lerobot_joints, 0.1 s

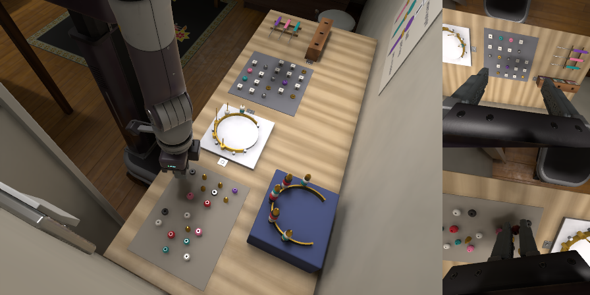R joints 30 31 70 72 1 7 -51, 317 -337 839, -1 1 -100, -34 94 1, 16. L joints -10 20 9 130 1 20 9, 345 136 1062, 0 0 -100, 0 100 0, 94. Torso joints 833. Base. Camera 518 -566 1398, -22 49 -84, 90 44 3
{"right_j1.pos": 30.0, "right_j2.pos": 30.9, "right_j3.pos": 70.0, "right_j4.pos": 72.4, "right_j5.pos": 0.9, "right_j6.pos": 7.3, "right_j7.pos": -51.0, "right_grip.pos": 17, "left_j1.pos": -10.1, "left_j2.pos": 19.8, "left_j3.pos": 9.4, "left_j4.pos": 130.4, "left_j5.pos": 0.9, "left_j6.pos": 20.4, "left_j7.pos": 9.2, "left_grip.pos": 100, "t1.pos": 832.7, "forward.pos": 0.0, "left.pos": 0.0, "turn_left.pos": 0.0}

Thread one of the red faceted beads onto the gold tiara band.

{"right_j1.pos": 31.2, "right_j2.pos": 38.0, "right_j3.pos": 70.5, "right_j4.pos": 65.9, "right_j5.pos": -1.9, "right_j6.pos": 5.6, "right_j7.pos": -49.5, "right_grip.pos": 7, "left_j1.pos": -10.1, "left_j2.pos": 19.9, "left_j3.pos": 9.2, "left_j4.pos": 130.5, "left_j5.pos": 0.8, "left_j6.pos": 20.5, "left_j7.pos": 9.3, "left_grip.pos": 100, "t1.pos": 832.5, "forward.pos": 0.0, "left.pos": -0.2, "turn_left.pos": 0.0}
